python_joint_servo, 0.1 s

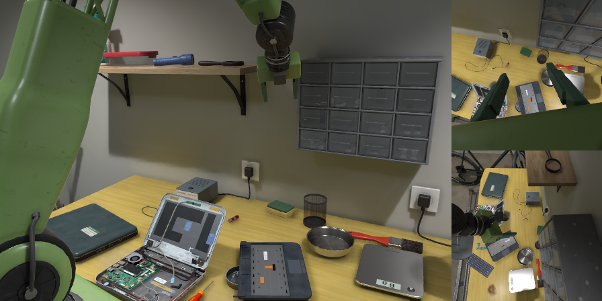R joints 9 19 117 67 22 80, 813 -36 509, 58 25 -77, 50 -86 9, 74. Torso joints 733. Base. Camera -112 -528 667, 76 58 -29, 59 -81 -4
arm.servo_j([0.157, 0.336, 2.048, 1.168, 0.380, 1.392])
arm.gripper.move(0.074)
torso.move(0.733)
base.move(0.000, 0.000, 0.000)

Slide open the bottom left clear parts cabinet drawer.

arm.servo_j([0.161, 0.389, 2.056, 1.482, 0.356, 1.147])
